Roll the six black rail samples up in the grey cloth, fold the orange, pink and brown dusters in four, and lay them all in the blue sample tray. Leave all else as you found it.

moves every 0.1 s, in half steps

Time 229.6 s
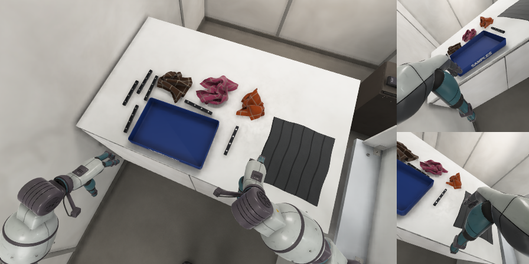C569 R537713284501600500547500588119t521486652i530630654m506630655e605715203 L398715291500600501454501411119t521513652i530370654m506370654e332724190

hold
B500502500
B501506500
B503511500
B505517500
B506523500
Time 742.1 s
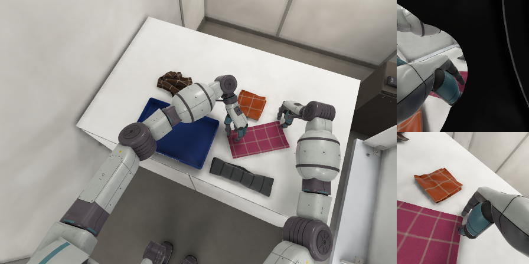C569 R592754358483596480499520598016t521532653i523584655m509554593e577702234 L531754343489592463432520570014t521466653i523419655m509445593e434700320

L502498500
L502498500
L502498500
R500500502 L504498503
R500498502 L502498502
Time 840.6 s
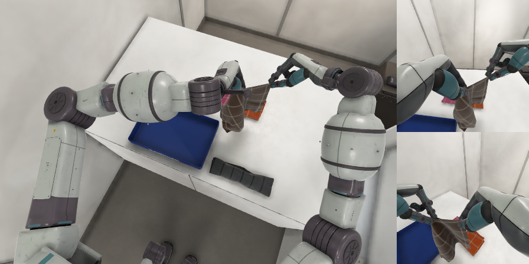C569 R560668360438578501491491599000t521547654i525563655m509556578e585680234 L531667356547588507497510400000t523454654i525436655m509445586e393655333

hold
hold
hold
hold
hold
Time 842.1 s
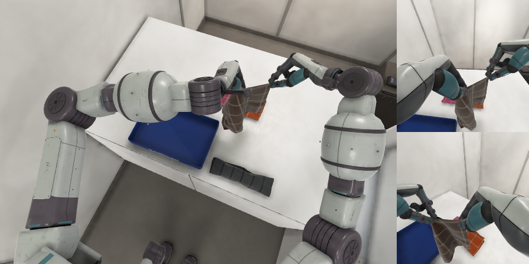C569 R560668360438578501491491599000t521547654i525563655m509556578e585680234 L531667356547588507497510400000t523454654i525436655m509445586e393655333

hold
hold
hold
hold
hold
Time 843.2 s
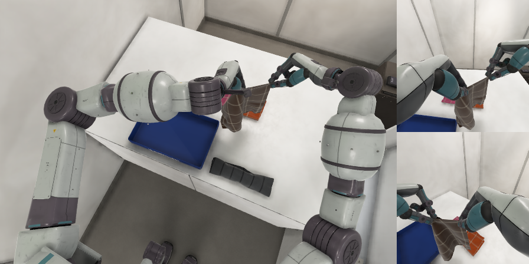C569 R560668360438578501491491599000t521547654i525563655m509556578e585680234 L531667356547588507497510400000t523454654i526436655m509446587e393655333

Lt499495499
Li500504499m500500502
Lt499495499
hold
Lm500500501
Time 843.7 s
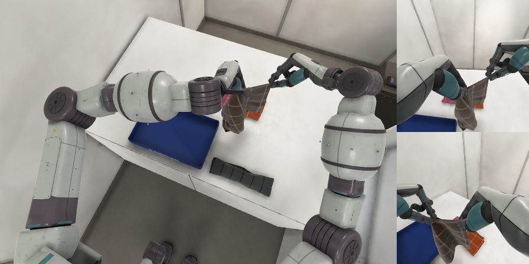C569 R560668360438578501491491599000t521547654i525563655m509556578e585680234 L530667356547588507497510400000t523455654i525436655m509446589e393655333

hold
hold
hold
hold
hold
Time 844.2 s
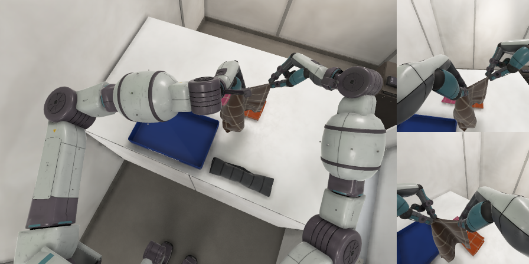C569 R560668360438578501491491599000t521547654i525563655m509556578e585680234 L530667356547588507497510400000t523455654i525436655m509446590e393655333

hold
hold
hold
hold
hold
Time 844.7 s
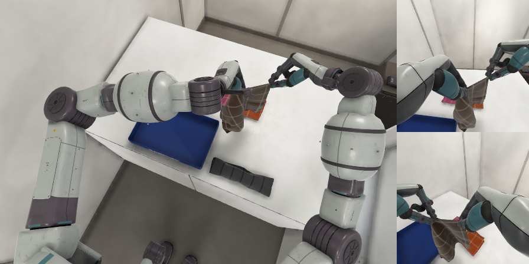C569 R560668360438578501491491599000t521547654i525563655m509556578e585680234 L530667356547588507497510400000t523455654i525436655m509446590e393655333

hold
hold
Lm500500501
hold
hold
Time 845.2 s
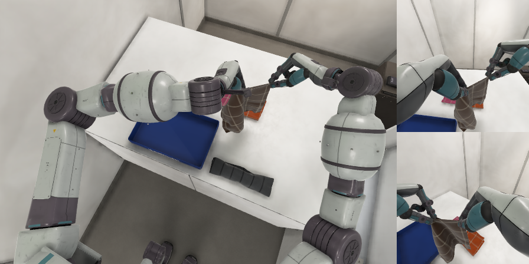C569 R560668360438578501491491599000t521547654i525563655m509556578e585680234 L530667356547588507497510400000t523455654i525436655m509446590e393655333

hold
hold
hold
hold
hold
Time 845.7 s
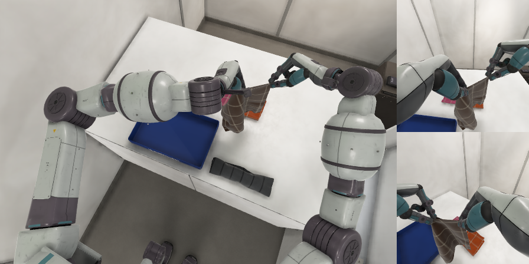C569 R560668360438578501491491599000t521547654i525563655m509556578e585680234 L530667356547588507497510400000t523455654i525436655m509446591e393655333

hold
hold
hold
hold
hold
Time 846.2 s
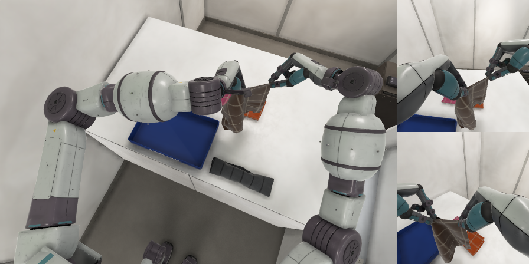C569 R560668360438578501491491599000t521547654i525563655m509556578e585680234 L530667356547588507497510400000t523455654i525436655m509446591e393655333

hold
hold
hold
hold
hold
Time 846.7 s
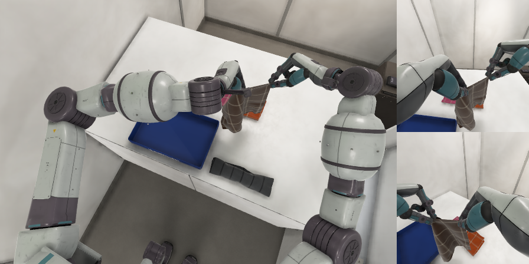C569 R560668360438578501491491599000t521547654i525563655m509556578e585680234 L530667356547588507497510400000t523455654i525436655m509446591e393655333

hold
hold
hold
hold
hold
hold
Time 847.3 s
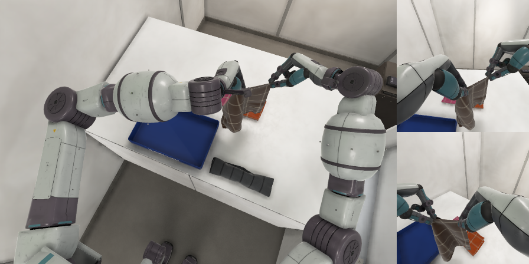C569 R560668360438578501491491599000t521547654i525563655m509556578e585680234 L530667356547588507497510400000t523455654i525436655m509446591e393655333

hold
hold
hold
R501496494501500496500 L496502499498502500500t499494498i501506498
R496492489501500494500 L494506499498504498500t499490497i501509497m500500499
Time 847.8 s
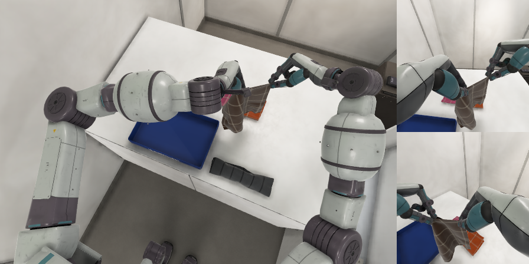C569 R560668359439579501491491599000t521547654i525563655m509556578e585680233 L530667356548588506497509400000t523455654i525437655m509446591e393655333

R490486480502500490500 L492510499499508494500t499485495i502514495m500500496
R484484475500500488500 L491514496499510492500t500483494i503515494
R480480474500498488500 L491516496500510490500m500500496
R476480473500498488500 L495518495498510487500m500500496
R476482475502498488500 L497524495499512486500m500500496
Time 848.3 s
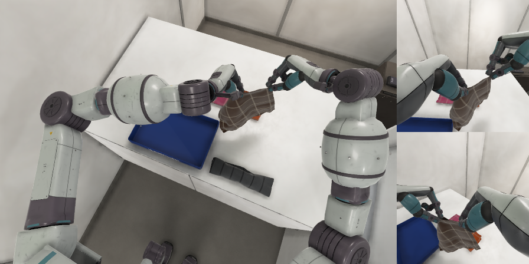C569 R556664353447585502489491599000t519548653i525563654m509556578e588678230 L529671355555583502489509401000t523454654i527437655m509446585e386661333

R476484475502498488500 L499526494497514483500m500500496e462534495
R476482475500496488500 L499528494497514483500m500500496e458536494
R476482475500496488500 L499528492497514483500e463538493
R479486480500498490500 L499526494497512485500m500499497e467536494
R484488485501498492500e508486491 L501516496498508487500
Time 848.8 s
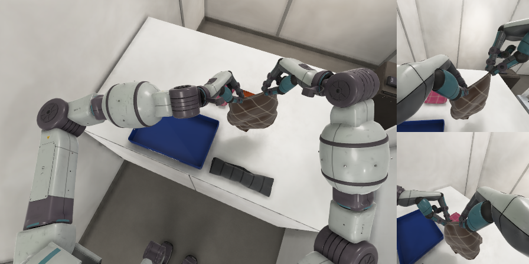C569 R550660348456590502486491599000t518548653i525562654m509556578e590675227 L530677353565575493479509403000t523454654i527437655m509445579e377670332

L500510498m500499499
L500504500498502498500
hold
L500502502500500500500
hold
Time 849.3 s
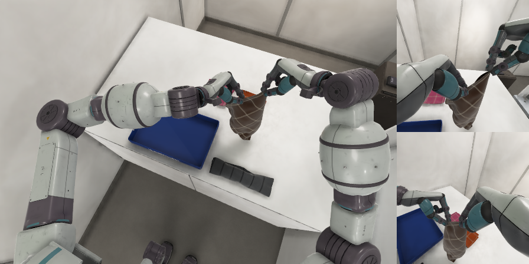C569 R550660347457590502486491599000t518548653i525562654m509556578e591674226 L530678352567574492478509403000t523454654i527437655m509445579e376671331

hold
hold
hold
hold
hold
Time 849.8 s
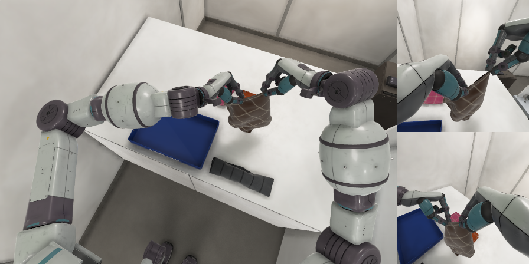C569 R550660347457590502486491599000t518548653i525562654m509556578e591674226 L530678352567574492478509403000t523454654i527437655m509445579e376672331

hold
L498504502500500500500t499489496i500509496m500500502
L498506502500502500500t499501499i498494500m500501508
L496506501t498510499i496481501m500500510
L496506501500502500500t499512500i497482500m500499509
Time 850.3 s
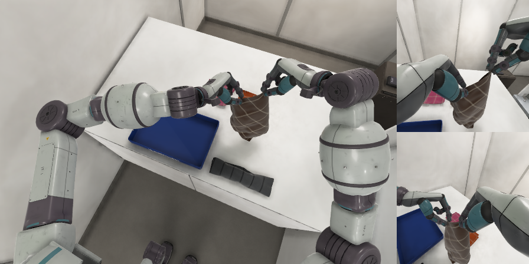C569 R550660347457590502486491599000t518548653i525562654m509556578e591674226 L529678353567574491477509403002t522458653i524426655m509445587e375672331

Lt499511500i498486500m500500507
L498502500498502498500t500505500i500496499
L498502502t500501500i500499500
hold
L498502502
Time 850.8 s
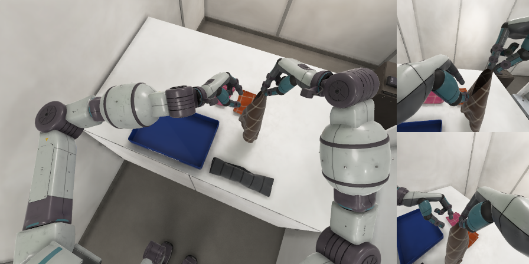C569 R550659347457590502486491599000t518548653i525562654m509556578e591674226 L529679353568573490476509403014t521466653i523418655m509446592e374673331

hold
L496506501500502498500
L487514502499504496500
L479526506497506493500
L474534509498508491500
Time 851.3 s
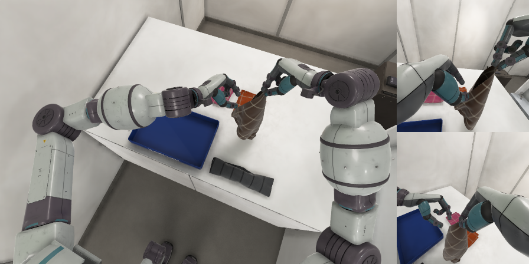C569 R550660347457590502486491599000t518548653i525562654m509556578e591674226 L526682353570571487474509404014t521466653i523418655m509446592e370675330

L474536509498510489500
L472536509498510489500
L472534507498508491500e456518484
L472536509496508491500e456516484
L472540509496510491500e457520482
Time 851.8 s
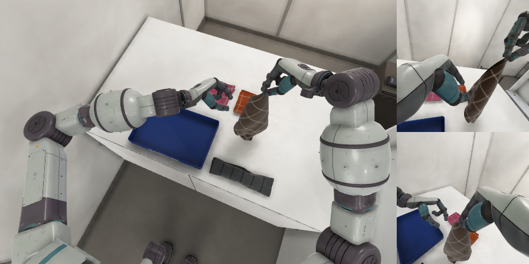C569 R550659347457590502486491599000t518548653i525562654m509556578e591674226 L519691355574565480467509406013t521465653i523418655m509446592e359681326

L468548510496510489500e455520479
L465550512496510489500
L465554512496512489500
L465554512496512491500
L465552512496512491500
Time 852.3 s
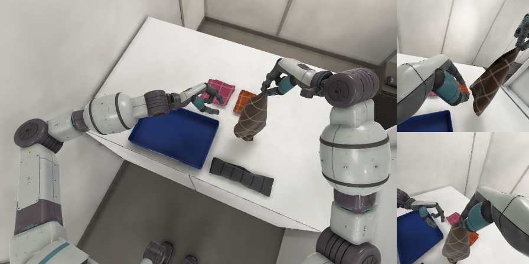C569 R550660347457590502486491599000t518548653i525562654m509556578e591674226 L511704358576558471459509409013t521465653i523418655m509446592e348686321

L465550512496510491500
L472542509496508491500
L478532508497506493500
L489516502e492492499
Le498492502
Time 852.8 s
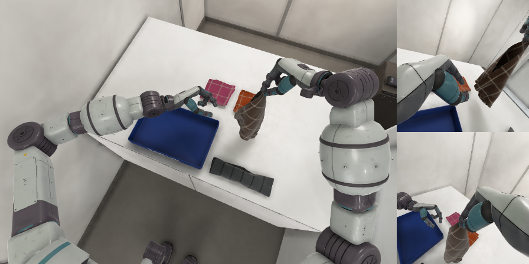C569 R550660347457590502486491599000t518548653i525562654m509556578e591674226 L505712359578553465454510412013t521465653i523418655m509446592e342687318

hold
hold
hold
hold
hold
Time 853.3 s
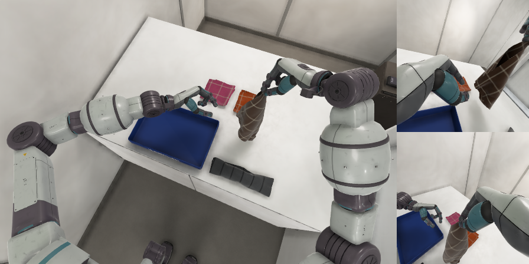C569 R550659347457590502486491599000t518548653i525562654m509556578e591674226 L505712359577553465454510412013t521465653i523418655m509446592e342686318

hold
hold
hold
hold
hold
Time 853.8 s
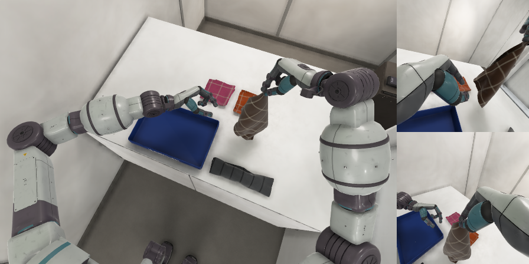C569 R550660347457590502486491599000t518548653i525562654m509556578e591674226 L505712359577553465454510412013t521465653i523418655m509446592e342686318

hold
hold
hold
hold
hold
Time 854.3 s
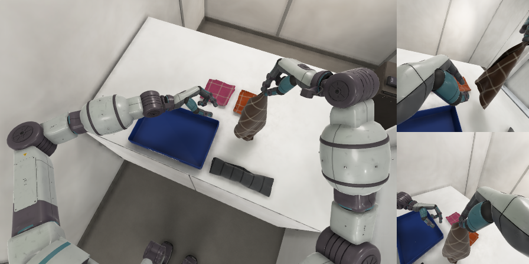C569 R550660347457590502486491599000t518548653i525562654m509556578e591674226 L505712359577553465454510412013t521465653i523418655m509446592e342686318

hold
hold
hold
hold
hold
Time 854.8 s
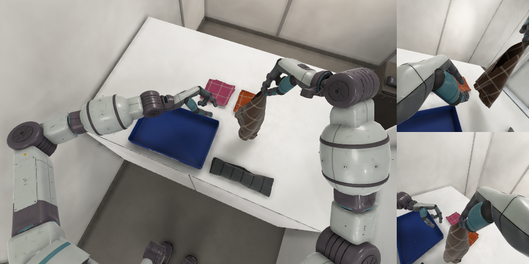C569 R550660347457590502486491599000t518548653i525562654m509556578e591674226 L505712359577553465454510412013t521465653i523418655m509446592e342686318

hold
hold
hold
hold
hold
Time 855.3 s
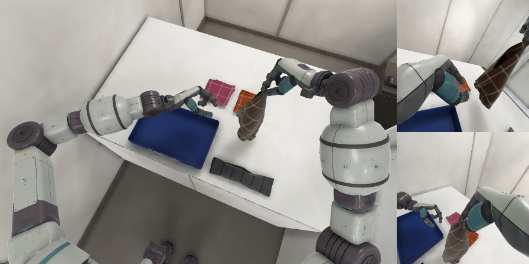C569 R550660347457590502486491599000t518548653i525562654m509556578e591674226 L505712359577553465454510412013t521465653i523418655m509446592e342686318

hold
hold
hold
hold
hold
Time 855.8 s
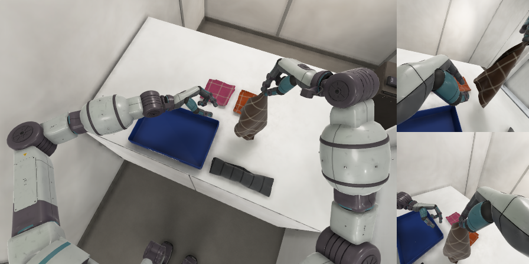C569 R550660347457590502486491599000t518548653i525562654m509556578e591674226 L505712359577553465454510412013t521465653i523418655m509446592e342686318

hold
hold
hold
hold
hold
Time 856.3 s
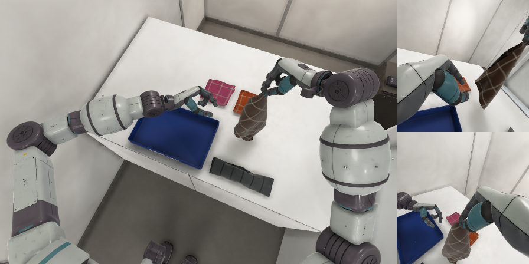C569 R550660347457590502486491599000t518548653i525562654m509556578e591674226 L505712359577553465454510412013t521465653i523418655m509446592e342686318

hold
hold
hold
hold
hold
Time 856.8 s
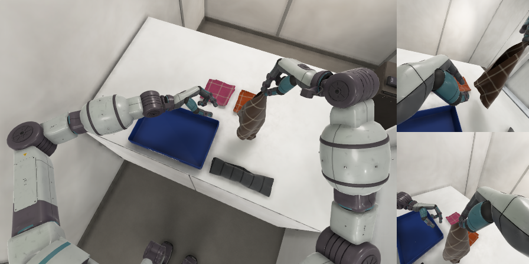C569 R550660347457590502486491599000t518548653i525562654m509556578e591674226 L505712359577553465454510412013t521465653i523418655m509446592e342686318

hold
hold
hold
hold
hold
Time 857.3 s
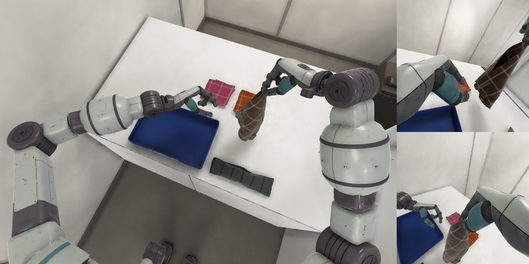C569 R550660347457590502486491599000t518548653i525562654m509556578e591674226 L505712359577553465454510412013t521465653i523418655m509446592e342686318

hold
hold
hold
hold
hold
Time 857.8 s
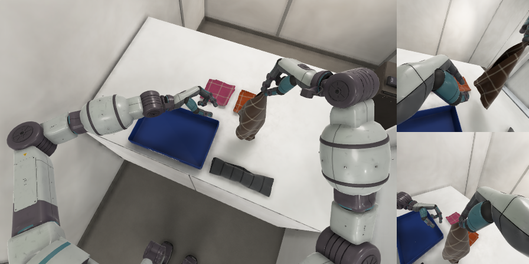C569 R550660347457590502486491599000t518548653i525562654m509556578e591674226 L505712359577553465454510412013t521465653i523418655m509446592e342686318

hold
hold
hold
hold
hold
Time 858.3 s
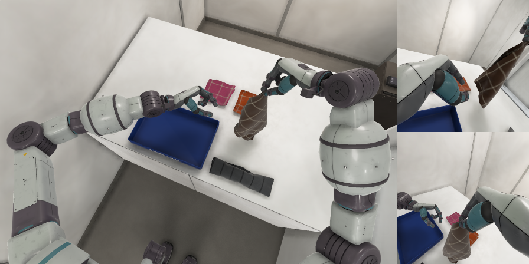C569 R550660347457590502486491599000t518548653i525562654m509556578e591674226 L505712359577553465454510412013t521465653i523418655m509446592e342686318

hold
L500500500500502500500
R498500500500496498500 L502500502498506502500
R496500497503492496500 L505498505498510502500
R494500497505486495500 L508494510499514504500
R495500495505480495500 L512494510499520506500
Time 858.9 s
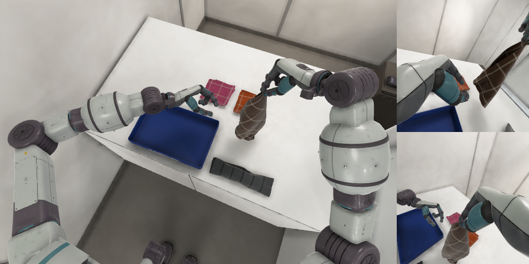C569 R549660347459591501480490597000t518549653i525562654m509556578e590674227 L506712360574554460449508415013t521465653i523418655m509446592e344685319

R493498495505478495500 L514490511497524506500
R493498495505478493500 L514492511497524506500e538514513
R493500495505478493500 L512492510497522506500e540512514
R493498495505478493500 L512488510497522504500e544510514
R493500495503478492500 L515492509497524504500
